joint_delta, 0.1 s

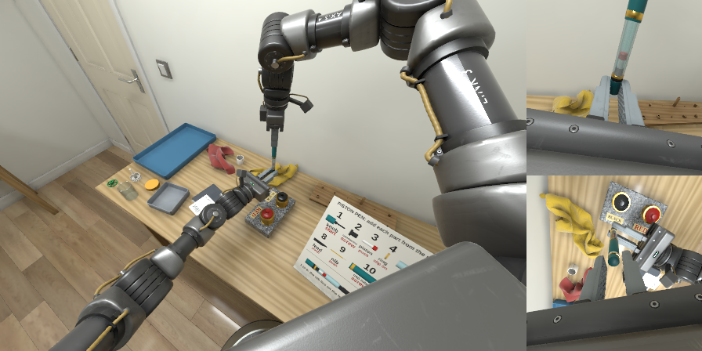R joints 118 21 -127 85 -66 28 86, 598 -238 345, 1 -1 -100, -91 41 -1, 22. L joints 39 -7 -60 55 -9 11 -152, 598 -237 194, 43 -90 0, -90 -43 0, 12. Torso joints 875. Base. Head -20 48. Camera 124 -27 749, 63 -23 -74, -34 -94 0

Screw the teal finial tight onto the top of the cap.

R503502499501502502215500 L500501500503499497501488 T498 B500500500
